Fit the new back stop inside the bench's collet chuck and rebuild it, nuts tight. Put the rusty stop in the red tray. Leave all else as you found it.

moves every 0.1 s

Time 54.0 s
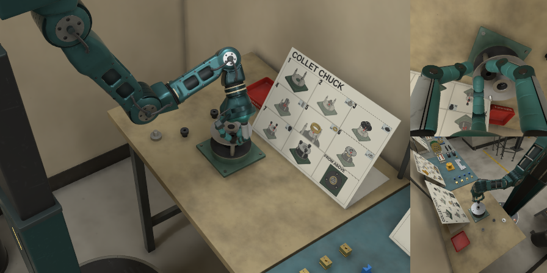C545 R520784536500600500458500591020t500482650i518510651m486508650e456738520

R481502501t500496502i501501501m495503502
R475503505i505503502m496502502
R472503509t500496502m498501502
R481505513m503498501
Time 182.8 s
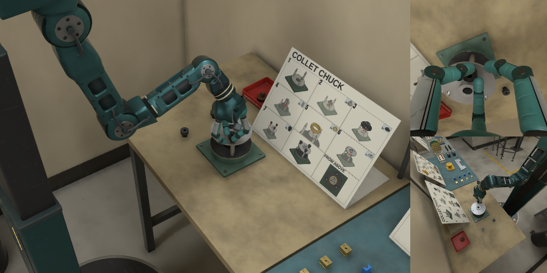C545 R515784536500600500405500531021t500484650i517510651m482510652e442743511

hold
R506501499t500499500
R512501497t500499500
R519501496t500498501
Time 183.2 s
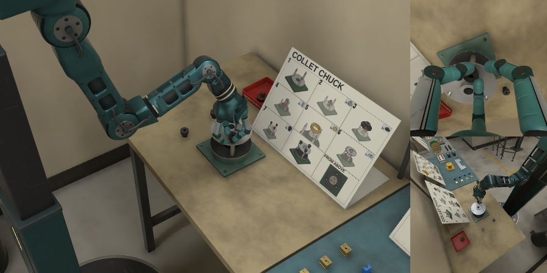C545 R516784536499600500405499530025t500483650i517510651m478513653e443743512

R525501496t500497501m504497499
R521503501t500497501m510494498
R511504508m513492497
R501503514m513492496
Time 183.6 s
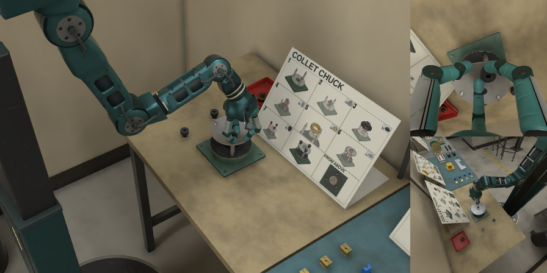C545 R522785538500600500405499531025t500480651i517510651m480512653e448741514

R496500516m510494496
R493499520i499499500
R490500524m503498498
R488502519i490494497m499501500
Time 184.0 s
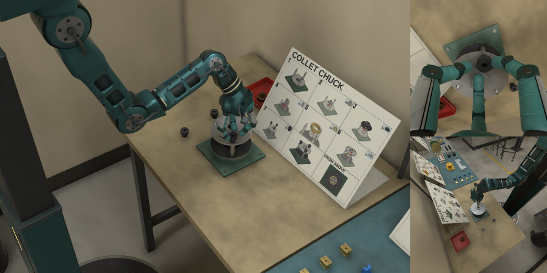C545 R519784544500600500405500531026t500480651i527515655m489506649e448741516

R488502506i486492496m495503502
R488501493i487493495m494503502
R487500487i492495496m495503502
R486500484i500500499
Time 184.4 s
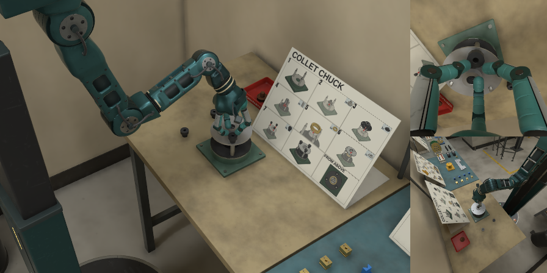C545 R515784544502600501405501530023t500475653i513507650m484509652e444743514

R484502479i504502502
R490504479t500507498
R502506485t500509498
R511506491t500509498
